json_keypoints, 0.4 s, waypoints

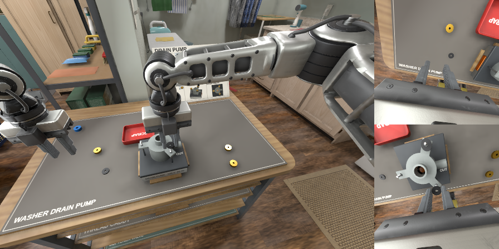R 400 -15 151, 0 0 -100, 7 -100 0, 23. L 428 282 143, 0 0 -100, 8 -100 0, 34. Base. Camera 122 -15 467, 73 -13 -67, -18 -98 0
{"right": {"points": [399.3, -15.6, 271.1, 398.1, 6.1, 151.2, 401.3, -36.6, 151.0]}, "left": {"points": [428.0, 282.0, 262.7, 430.3, 254.8, 142.8, 426.3, 308.5, 142.7]}, "base": [0.0, 0.0, 0.000]}

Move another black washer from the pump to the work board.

{"right": {"points": [416.6, -132.0, 248.1, 414.6, -113.5, 128.0, 417.4, -151.3, 128.2]}, "left": {"points": [458.2, 162.4, 266.7, 460.6, 135.3, 146.7, 456.5, 189.0, 146.6]}, "base": [-0.2, 0.0, 0.000]}
